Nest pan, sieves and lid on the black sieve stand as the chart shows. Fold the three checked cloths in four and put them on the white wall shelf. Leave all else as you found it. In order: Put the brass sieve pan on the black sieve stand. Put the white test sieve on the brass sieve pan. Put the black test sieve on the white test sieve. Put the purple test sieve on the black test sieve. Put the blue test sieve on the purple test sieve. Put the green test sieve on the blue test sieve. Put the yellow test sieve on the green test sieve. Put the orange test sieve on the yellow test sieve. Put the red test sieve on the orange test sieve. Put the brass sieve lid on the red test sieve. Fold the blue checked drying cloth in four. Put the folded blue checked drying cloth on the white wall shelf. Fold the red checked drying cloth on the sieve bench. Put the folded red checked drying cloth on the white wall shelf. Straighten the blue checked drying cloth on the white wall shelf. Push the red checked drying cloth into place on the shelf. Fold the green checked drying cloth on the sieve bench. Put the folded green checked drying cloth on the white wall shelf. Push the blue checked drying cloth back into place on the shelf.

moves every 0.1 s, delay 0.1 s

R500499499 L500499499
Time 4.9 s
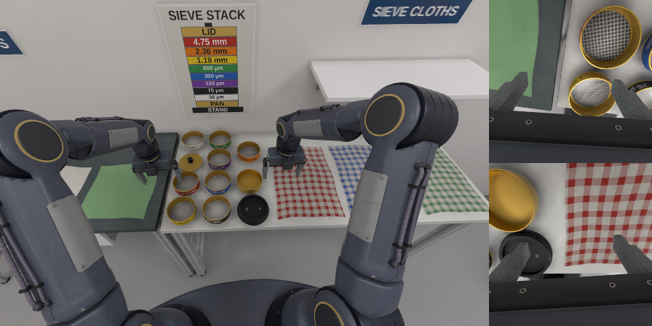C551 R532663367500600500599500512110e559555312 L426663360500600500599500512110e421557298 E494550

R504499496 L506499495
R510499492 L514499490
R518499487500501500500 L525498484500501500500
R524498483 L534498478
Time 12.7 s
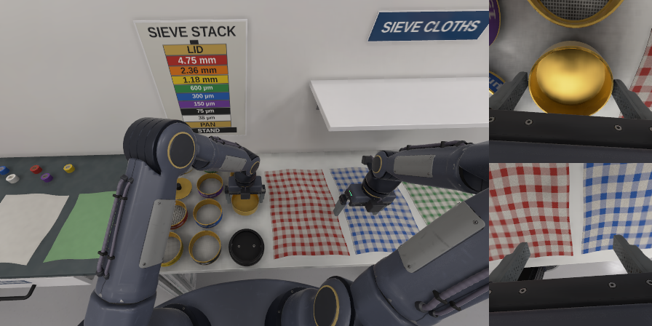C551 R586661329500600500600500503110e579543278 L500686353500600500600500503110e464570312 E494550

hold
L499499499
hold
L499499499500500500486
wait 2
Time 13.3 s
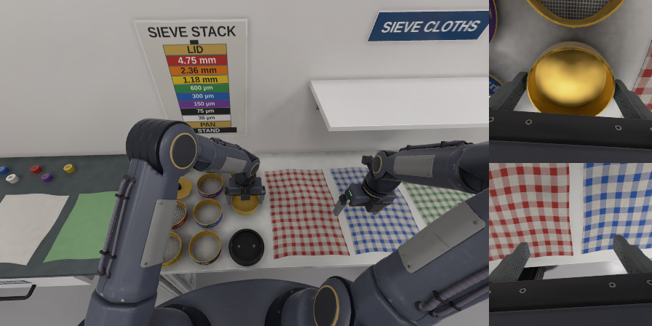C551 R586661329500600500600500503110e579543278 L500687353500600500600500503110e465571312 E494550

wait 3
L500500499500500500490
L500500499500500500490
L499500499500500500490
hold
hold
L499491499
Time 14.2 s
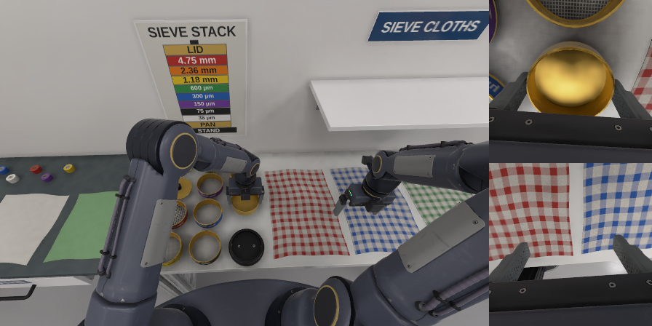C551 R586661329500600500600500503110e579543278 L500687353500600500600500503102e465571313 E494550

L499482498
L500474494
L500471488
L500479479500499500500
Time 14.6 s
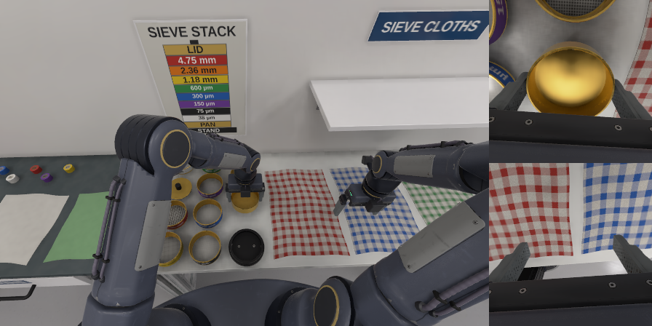C551 R586661329500600500600500503110e579543278 L500679351500600500600500503102e463566310 E494550

L500489470
L500496465
L500498464
L500499465
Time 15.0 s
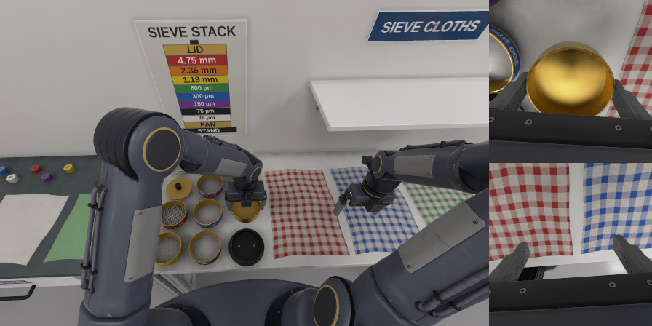C551 R586661329500600500600500503110e579543278 L500675338500600500600500504102e463558302 E494550

L500499465
L499500464
L500500464
L500502465
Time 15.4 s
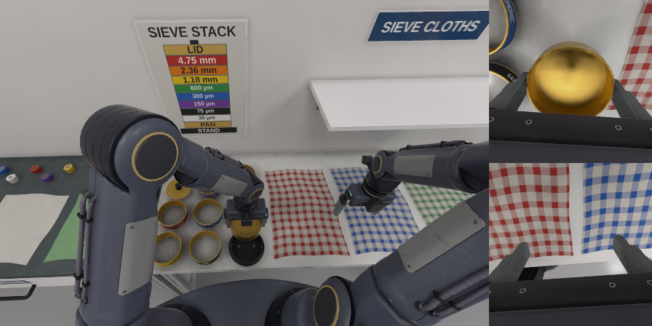C551 R586661329500600500600500503110e579543278 L500675323500600501600500504102e465553296 E494550

L500504467
L500509478
L499512492
L499508498
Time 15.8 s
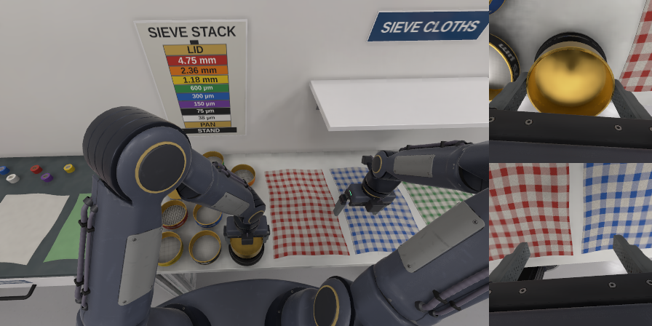C551 R586661329500600500600500503110e579543278 L501678312500600500600500503102e469550291 E494550

hold
hold
L500500499
L500502499500501499500
L500503499
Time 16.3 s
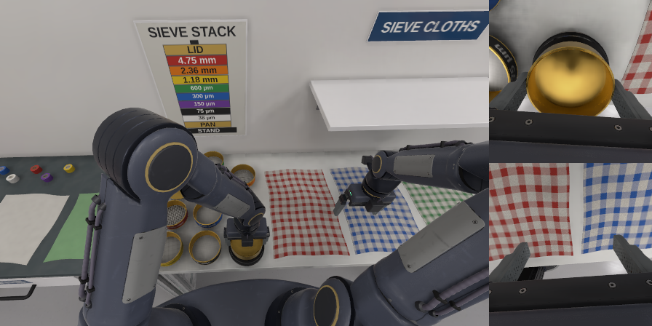C551 R586661329500600500600500503110e579543278 L501680312500600500600500503102e470552292 E494550

L499504499
L499504499
L500504499
L500504499
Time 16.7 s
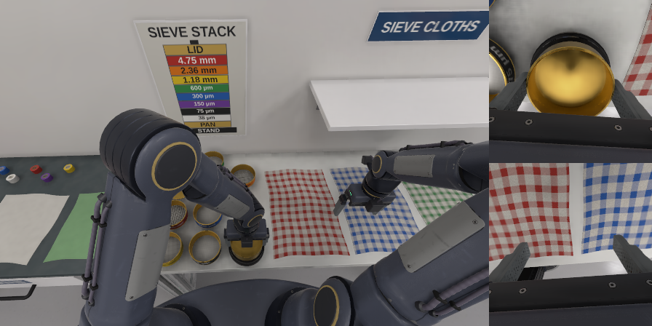C551 R586661329500600500600500503110e579543278 L501682312501600500600499503102e471553293 E494550

L499504499
L499504499
L499505499
hold
hold
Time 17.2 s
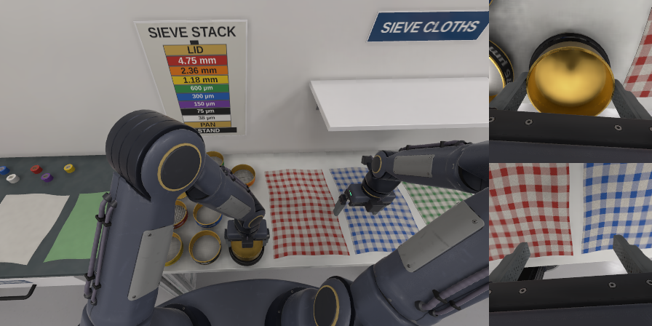C551 R586661329500600500600500503110e579543278 L501683312500600500600500503102e472554294 E494550

L499505499500500499510
hold
hold
hold
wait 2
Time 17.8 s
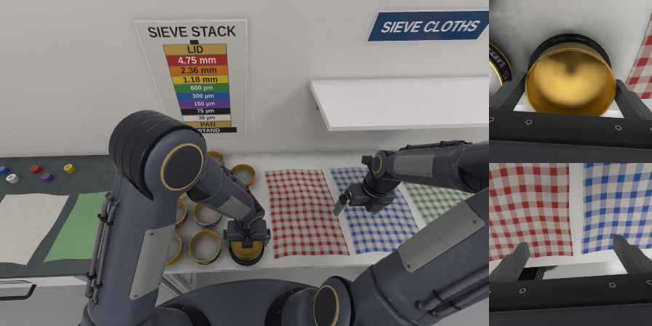C551 R586661329500600500600500503110e579543278 L501684312500600500600500503110e472554294 E494550

hold
hold
hold
L499488499e490494497
L498476500e482487492
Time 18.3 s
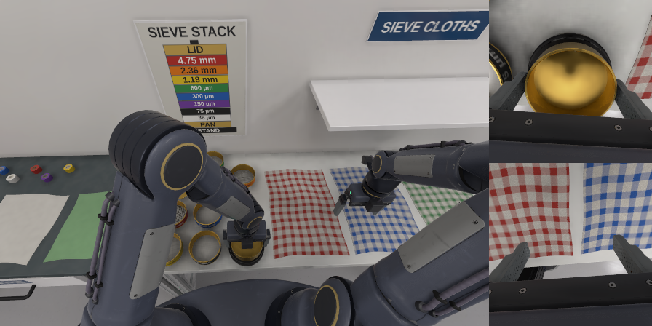C551 R586661329500600500600500503110e579543278 L501684312501600500600499503110e472554294 E494550

L494468506e475484489
L489466513e471486490
L480477523e471494499
L472492532e475502510
